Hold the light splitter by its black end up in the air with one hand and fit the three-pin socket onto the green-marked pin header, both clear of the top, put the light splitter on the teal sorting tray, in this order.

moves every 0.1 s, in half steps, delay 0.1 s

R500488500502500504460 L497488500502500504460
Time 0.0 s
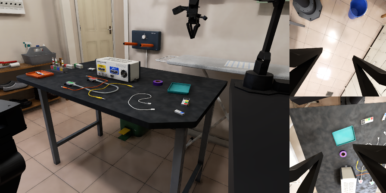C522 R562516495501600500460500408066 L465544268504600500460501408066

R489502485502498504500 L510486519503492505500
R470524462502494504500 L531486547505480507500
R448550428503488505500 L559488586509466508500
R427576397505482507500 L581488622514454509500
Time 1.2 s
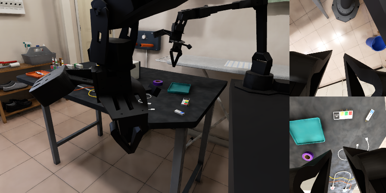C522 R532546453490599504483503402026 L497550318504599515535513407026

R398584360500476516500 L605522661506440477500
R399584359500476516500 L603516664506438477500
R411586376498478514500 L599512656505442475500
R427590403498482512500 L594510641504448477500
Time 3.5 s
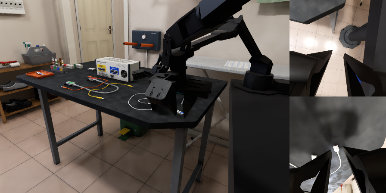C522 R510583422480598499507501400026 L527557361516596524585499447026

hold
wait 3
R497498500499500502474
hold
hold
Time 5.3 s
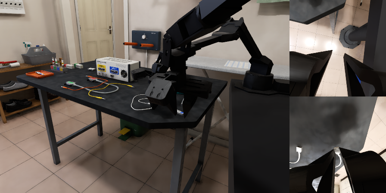C522 R510579410481598494535501406009 L527557361516596524585499447026

R532452456494408510500
R537456484494416510500
R529452506493438512500
R519460518493460512500
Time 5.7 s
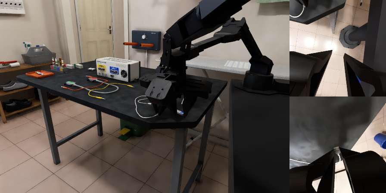C522 R516581405487598486573500432009 L527557361516596524585499447026

R510486522496480507500
R506504518497492503500
R499498510
hold
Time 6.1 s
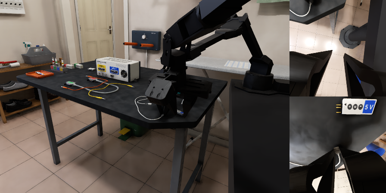C522 R520584407489598483584500446009 L527557361516596524585499447026

hold
hold
hold
hold
R498496506502500501519
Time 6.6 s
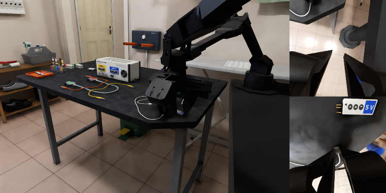C522 R520584407488598482584500446009 L527557361516596524585499447026

R496496505
R498496499
R498496496
hold
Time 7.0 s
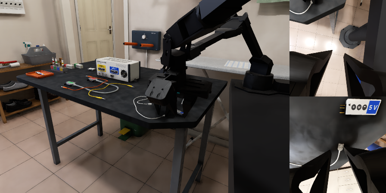C522 R519583408488598482584501446028 L527557361516596524585499447026

hold
hold
hold
R497494495500500500520
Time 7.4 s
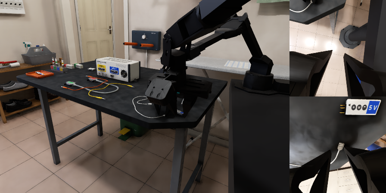C522 R519583408488598482584500446028 L527557361516596524585499447026

hold
R497492495
R497490495
hold
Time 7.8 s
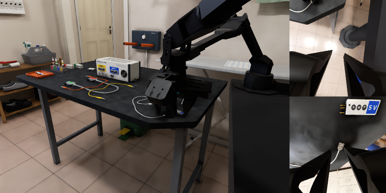C522 R519583408489598483584500446028 L527557361516596524585499447026

hold
hold
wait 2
R491432495496504505500 L499494523503504500500
R490384499492514506500 L496500539503508500500
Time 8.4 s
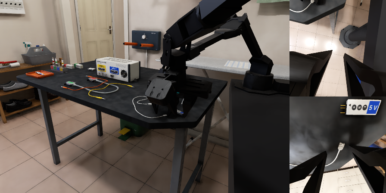C522 R519583408489598483584500445048 L527557361516596524585499447026

R503374518484546500500 L496502561503514500500
R516376537477580494500 L496504577504518501500
R532406555470606486500 L495506587504522501500
R541438563468616479500 L494508591506522502500
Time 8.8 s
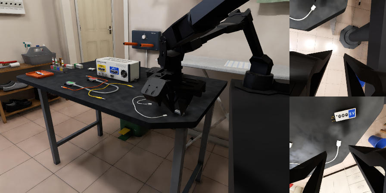C522 R523574413491598480559489420048 L526559370518596523580499440026

R543452564468620476500 L493508593507522501500
R543454564469620474500 L491506594507522501500
R544454563471620473500 L493506596504522501500
R544456563471620473500 L494504594506522502500
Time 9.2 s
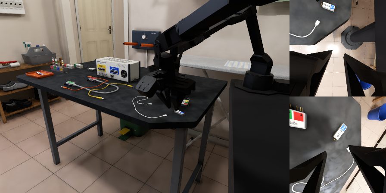C522 R531574422493596473502473404048 L525562382520595522573501432026

R544458563472622471500 L496504593505522504500
R544460563473622470500 L496502593506522502500
R541462563473622470500 L496500593506522502500
R540464562474620468500 L494502591506522502500
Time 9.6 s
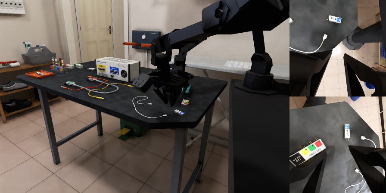C522 R539574432493594465436469430048 L524565396522595521565502424026

R540466562474620468500 L495514581506520502500
R541468560476618467500 L498530568505516504500
R539470556477608471500 L501542548504512501500
R533472551479594475500 L504546529
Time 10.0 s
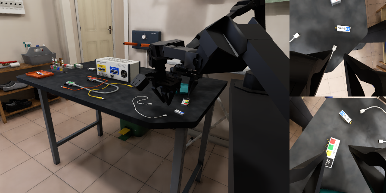C522 R548574442489591460401486497048 L523571408524595520556503417026

R524472540484572484500 L503534518
R516472531489552491500 L500520513
R507472519494532498500 L501504511
hold
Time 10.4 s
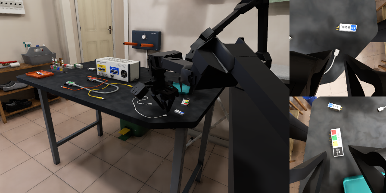C522 R552574447486590459404498528048 L523577409524595519555503417026

hold
L503490505503500500500
hold
hold
hold
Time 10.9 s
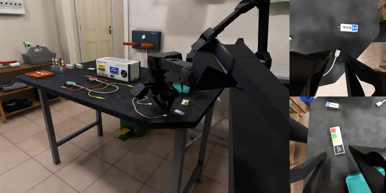C522 R553574448486590459405499532048 L523578409524595520555503417026

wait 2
R490490499497504500500 L495466506507496501500
R487506497497506495500 L489450509512494502500
R488520495495508491500 L487450510513490503500
R488534495495508488500 L484452513
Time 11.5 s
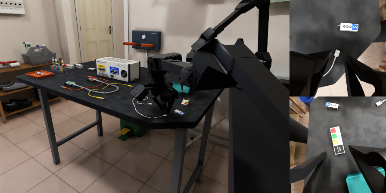C522 R553574448486590459406500533048 L523579409524595519556503417026

R493538496495506491500 L487472510510494503500
R496540499498504493500 L492498506506496502500
R496534499 L493502505504498501500
R493524499 L496502505
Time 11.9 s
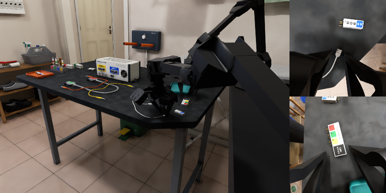C522 R553580447491590457407508536048 L522582409523595521559504419026

R493514499499502502500
hold
hold
hold
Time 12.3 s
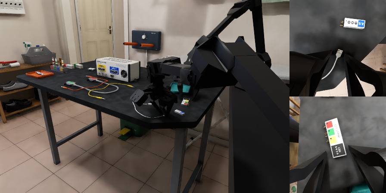C522 R553583447491590457407508536047 L522582409523595522559504419026

hold
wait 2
R496504499499500502460 L497498503502500501473
R496504499499500502460
R498502499500500500470
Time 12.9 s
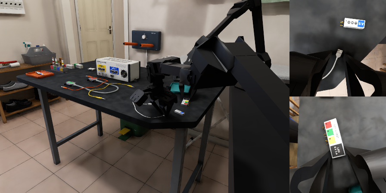C522 R552583448491590457407508537027 L522582409523595521559504419011

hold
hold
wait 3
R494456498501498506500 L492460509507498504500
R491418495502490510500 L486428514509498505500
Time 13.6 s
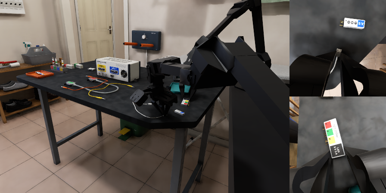C522 R552583447491590457407508537027 L522582409523595522559504419009

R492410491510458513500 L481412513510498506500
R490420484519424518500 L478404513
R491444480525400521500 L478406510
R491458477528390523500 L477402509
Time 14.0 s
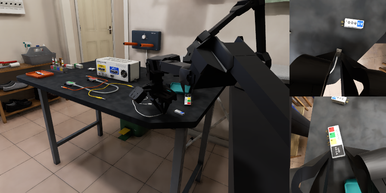C522 R554576447499592461401504514028 L521580409523595521559503419010

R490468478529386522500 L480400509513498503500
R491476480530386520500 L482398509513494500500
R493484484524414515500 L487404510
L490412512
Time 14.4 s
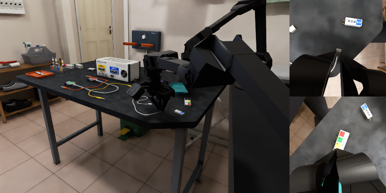C522 R553572444508598480414496449000 L519576407524595520561502420009

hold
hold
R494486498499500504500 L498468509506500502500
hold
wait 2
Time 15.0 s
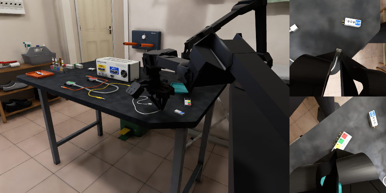C522 R553572443508598483419497442000 L519575407524595520561501421009

hold
R494484498497504503540
R493476502492518504540
R492466504483538502540
R491462511474560497517
R489460517467576496500
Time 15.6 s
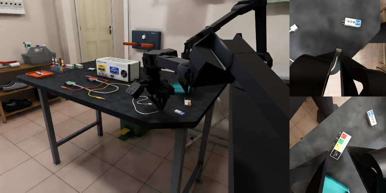C522 R554572443508598480414497448040 L519575407524595520561501421009

R486466520464586493500 L498468509
R488480521464588493500
R492500519468578492500
R494514516476564491500
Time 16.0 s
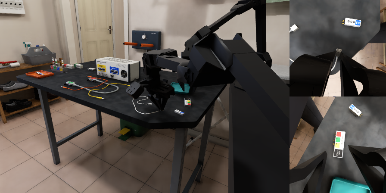C522 R553571445503592461401499489048 L518575407524595520561501421009

R495510512484542494500
hold
hold
hold
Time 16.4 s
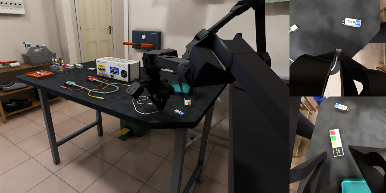C522 R553574447496588452401504516048 L518575407524595520561501421009

hold
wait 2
R500506500501502498500
R501516498501502496500
R504526495502504494500
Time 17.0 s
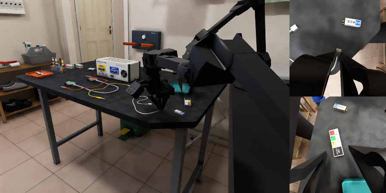C522 R553575447496588452402505518048 L518575407524595520561501421009

R505532494501504496500
R504534493500504497500
R505536494
R504532495
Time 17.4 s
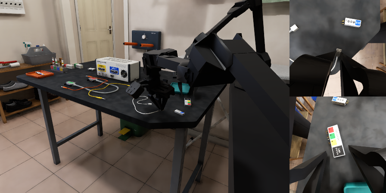C522 R554580447497588452402507520048 L518575407524595520561501421009

R501526496
R501516496500500500500
hold
hold
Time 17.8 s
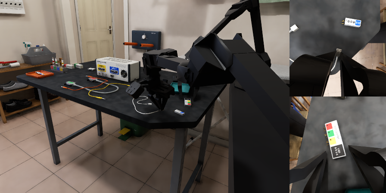C522 R554583447497588452402508520048 L519575407524595520561501421009

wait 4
R500500497500500500460
R500500497500500500460
R500500497500500500464
hold
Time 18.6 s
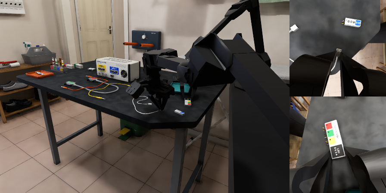C522 R554583447497588452402508520027 L518575407524595520561501421009

R500500497
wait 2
R496454499501498506500 L495450509510496501500
R493416499502490510500 L494432508513492500500
R494410495510462513500 L492424506514488499500
R489420488516430518500 L491410508516484500500
R488444483522404521500 L492406506516482500500
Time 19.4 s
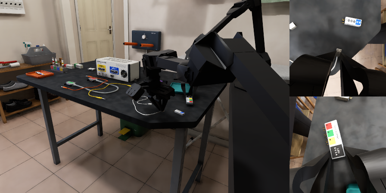C522 R555577447502589455401507511027 L518575407524595521564500423009

R485458480525394523500 L492410504516482500500
R485468480526390525500 L493412502515482497500
R485480480526390522500 L492414501515484497500
R487484481527390520500 L492414501514482499500
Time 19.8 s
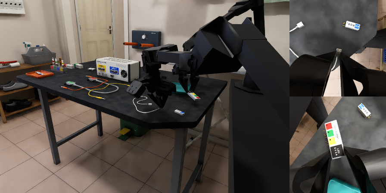C522 R554573445512594469407499462027 L518571406524594524570500428009

R487484481527390520500 L492414501514482499500
R485482480527390517500 L492414501514482499500
R485482480528388513500 L492414501515484497500
R484482479529388509500 L492414501514482499500
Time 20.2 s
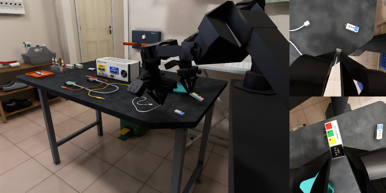C522 R553571443514599491446500416027 L518568405524593527576499435009

R484482479530390507500 L493414502514482499500
R482480477531390503500 L495414503514482499500
R481480476531392500500 L497412503514484499500
R479480475533392498500 L497412503515482497500
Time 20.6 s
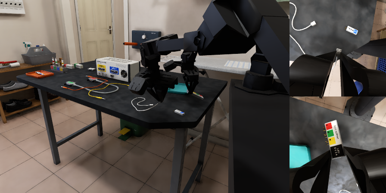C522 R552570440510598515505515401027 L517564404524592531581498442009

R478480474534392497500 L497412503515482497500
R478482474535392495500 L499414502514482499500
R478484474536392494500 L500416503514482499500
R476484472539394494500 L505416504514484499500
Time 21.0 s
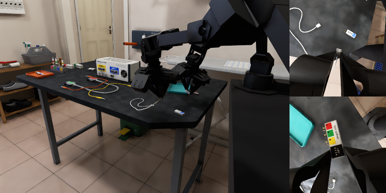C522 R550569437497594535560529425027 L517561403524591534586496450009

R475482471542394493500 L508416506514484499500
R475484471546396492500 L512416507514484499500
R474486468550398490500 L514418509514484499500
R473486467554402488500 L516418508514484499500
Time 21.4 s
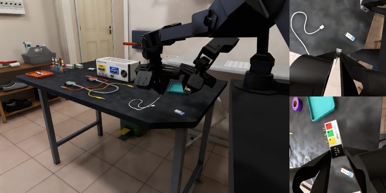C522 R546566433477585548591536479027 L518557403523590537591495458009

R471486466557406488500 L516416508514484499500
R468484463560408490500 L516416508514484499500
R462484461562408492500 L519418508514484499500
R462484458563408490500 L519418508516484500500
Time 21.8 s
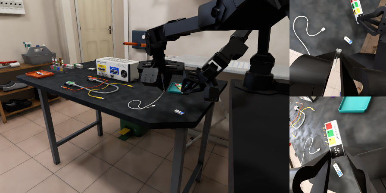C522 R542565429456572554589526538027 L520553404521589541594493466009

R462480458562408492500 L521418509514486499500
R463466456555418494500 L521420509513486500500
R466454459545428499500 L519424511513488500500
R471452466533444501500 L516426508514490502500
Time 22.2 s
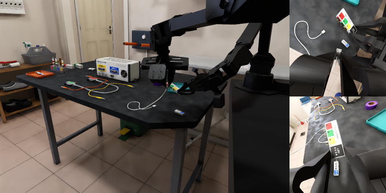C522 R536563423434557549560501580027 L523550405520588544596491474009

R476456475522460502500 L515430507
R483456483509476505500
hold
R492458494496494507500 L503440503510498503500
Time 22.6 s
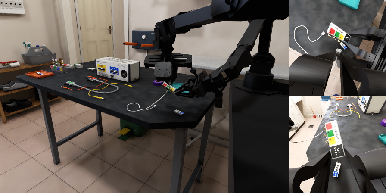C522 R533562419425552540538484591027 L525548406519587545597490478009

L502440501
hold
hold
hold
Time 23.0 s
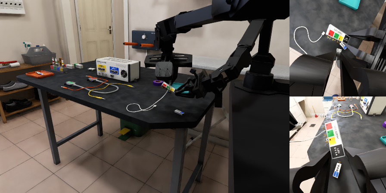C522 R532562419424552539536483592027 L525548406518587545597490479009

hold
hold
hold
R495458496495498506508
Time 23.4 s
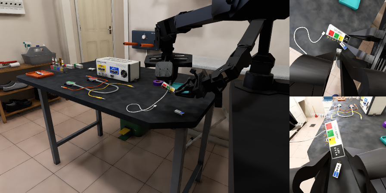C522 R532562419424552539536483592027 L525548406518587545597490479009

hold
hold
hold
hold
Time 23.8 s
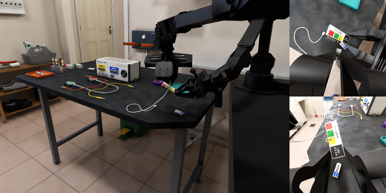C522 R532562419424552539535483592027 L525548406518587545597490479009

L504462514509504502500
L504480527506508502500
L506490546507514504500
L507506558505518504500
L506508562505518504500
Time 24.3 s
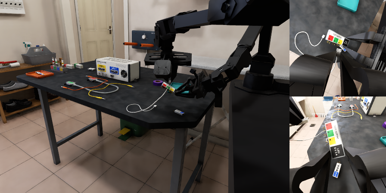C522 R532562419424552539535483592027 L525548410519587546596492475009

L501508561506516502500
L494518555
L486528545507504501500
L486526535507502501500
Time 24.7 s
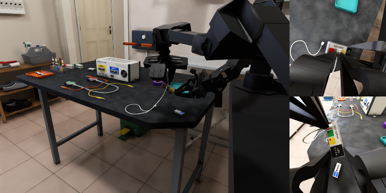C522 R532562419424552539535483592027 L525553418522587545594493468009

L487514525
L486484507509500502500
R495458496494498508508 L486458488510500503500
L480458471
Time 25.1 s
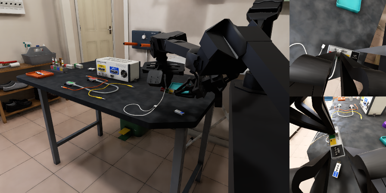C522 R532562419424552539535483592028 L523558421522586545594493467009

L476444460
L476440460
L481444466
L488444480513498503500
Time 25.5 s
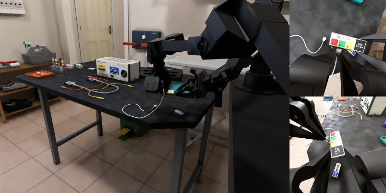C522 R532562419424552539535483592028 L520562413522587544594493467009

hold
hold
hold
R495458496494500508490 L496434505
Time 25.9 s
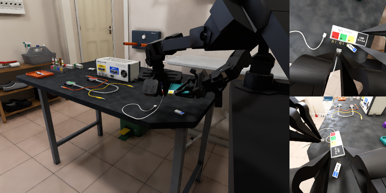C522 R532562419424552539535483592028 L520562412522587545594493467009

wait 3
L495434506
hold
hold
R492454494
R491450492
R490446494
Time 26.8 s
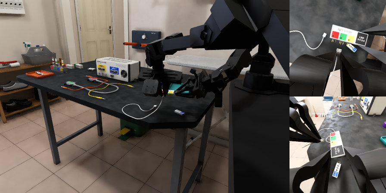C522 R532562419424552539535483592027 L520562411522587545594493467009

R488446493
R490460494495500506500
R491476492499500504500
R492480494
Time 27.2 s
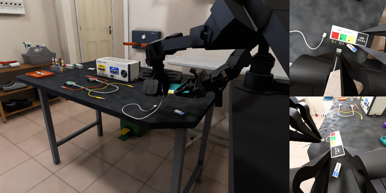C522 R532562419424552539535482592027 L520562411522587545594493467009

R492482494
hold
R494486495
R494486495
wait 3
R491486492
R489484491
R488484490
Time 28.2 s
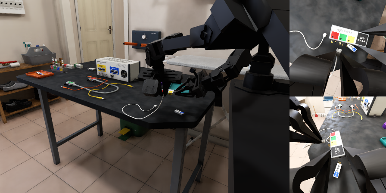C522 R532561418424552539535482592027 L520562411522587545594493467009

R489484491497500503500
hold
R492486494
hold
